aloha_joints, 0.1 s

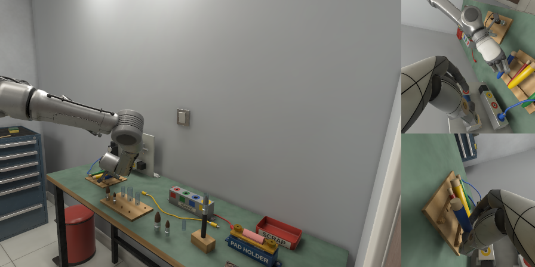R joints 66 46 -109 91 -71 -19 105, 603 -41 43, 64 17 -75, -2 98 21, 5, tips 17 35 122, 19 65 123, 7 48 68, -11 47 60. L joints 68 62 -85 133 22 -41 13, 582 79 244, 64 3 -77, -4 100 0, 13, tips 16 -29 122, 18 -71 123, 7 -47 80, -10 -44 71. Torso joints 810. Base. Camera -74 -1110 567, 78 59 -22, 61 -79 6
[1.180, 1.090, -1.492, 2.315, 0.393, -0.719, 0.228, 0.13, 0.016, -0.029, 0.122, 0.018, -0.071, 0.123, 0.007, -0.047, 0.080, -0.010, -0.044, 0.071, 1.158, 0.804, -1.894, 1.595, -1.234, -0.325, 1.840, 0.05, 0.017, 0.035, 0.122, 0.019, 0.065, 0.123, 0.007, 0.048, 0.068, -0.011, 0.047, 0.060, 0.810, 0.000, 0.000, 0.000]

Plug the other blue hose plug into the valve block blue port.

[1.180, 1.090, -1.492, 2.315, 0.393, -0.719, 0.228, 0.13, 0.016, -0.030, 0.122, 0.018, -0.071, 0.123, 0.007, -0.047, 0.080, -0.010, -0.044, 0.071, 1.150, 0.799, -1.888, 1.585, -1.245, -0.322, 1.848, 0.00, 0.018, 0.048, 0.117, 0.021, 0.053, 0.118, 0.007, 0.048, 0.068, -0.011, 0.047, 0.060, 0.810, 0.000, 0.000, 0.000]
